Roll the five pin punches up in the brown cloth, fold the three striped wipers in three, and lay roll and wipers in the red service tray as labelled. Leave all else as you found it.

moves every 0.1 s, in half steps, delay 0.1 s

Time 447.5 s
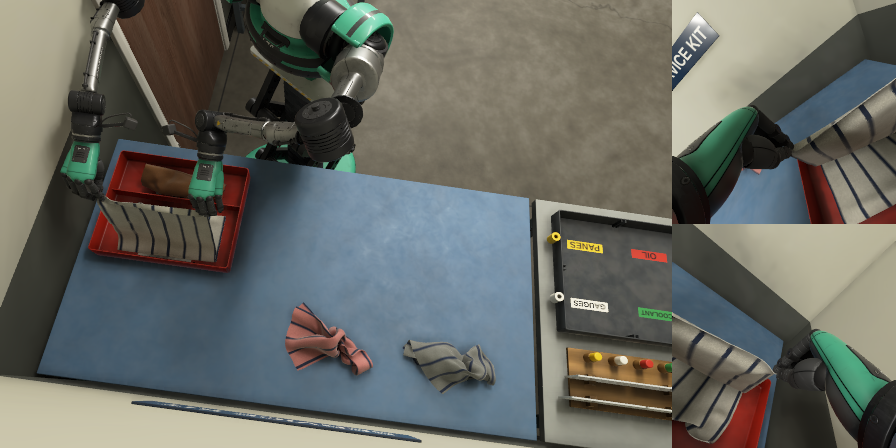C569 R373768364497595468488468406000t514547624i523551626m504547625r487547622l472549609e378726487 L436770357496595468511532594000t513456624i520449626m503453625r487453622l473451609e508687366

R502506513 L502506511
hold
L501500503
hold
hold
hold
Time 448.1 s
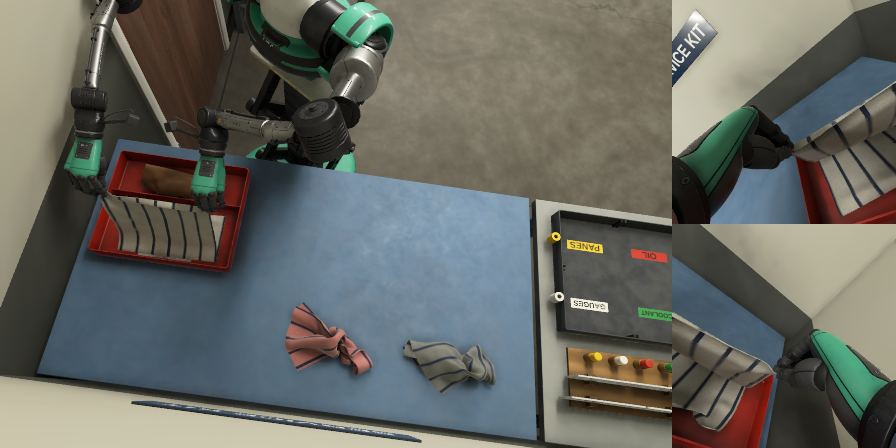C569 R373769367497595469488469406000t514547624i523551626m504547625r487547622l472549609e377726489 L437771360496595469511531594000t513456624i520449626m503453625r487453622l473451609e506688366

hold
R499494496 L499494496
R499488491 L499488491
R499478485 L497478484
R499470478497500501500 L497472478
R497464478 L498466476
R498464480497500501500 L497464478
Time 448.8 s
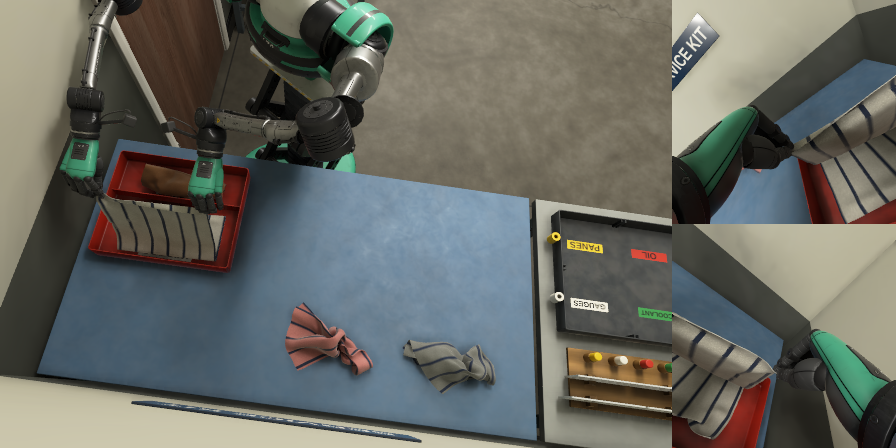C569 R373764364497595468488468406000t514547624i523551626m504547625r487547622l472549609e378724486 L436766356496595469511531594000t513456624i520449626m503453625r487453622l473451609e510686366

R498462480 L498464480498500499500
R498462482497500501500 L497464484e511478506
R498464487 L498462487497498501500
R499464491497500501500 L499464491497498501500
R500462494 L500464494
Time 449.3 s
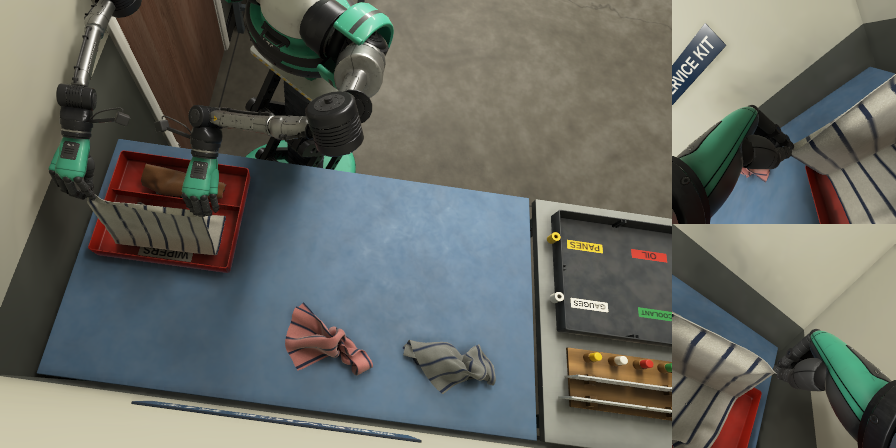C569 R372755359496594467489467406000t514547624i523551626m504547625r487547622l472549609e378721482 L435757352496594468511533594000t513456624i520449626m503453625r487453622l473451609e513681367

R501462498 L501462496498500499500
R502462501 L502462501
R501462504 L501464504
R502462507e496480505 L501462509
R500460511e495478509 L502462511
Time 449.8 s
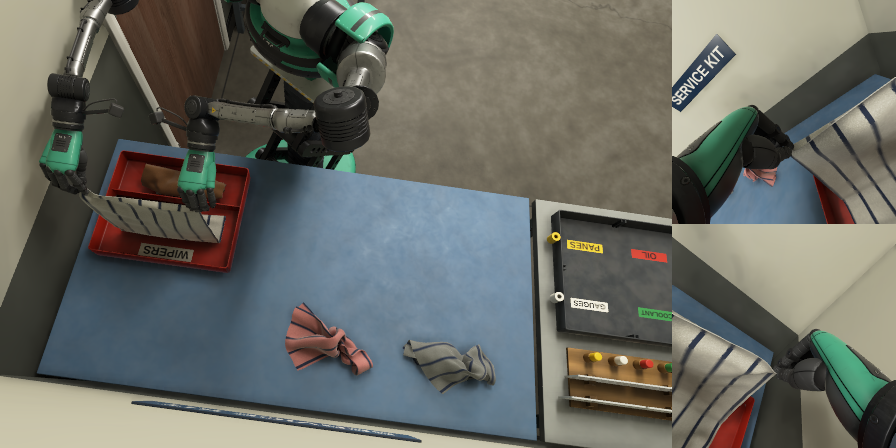C569 R372746359496594466489466407000t514547624i523551626m504547625r487547622l472549609e378718482 L435749351496594467511534594000t513456624i520449626m503453625r487453622l473451609e516679367

R502462513e495482513 L502462513
R501462515 L503462516
R503462516 L502460518e507478511
R502462518 L504462518
R503460520 L503462520
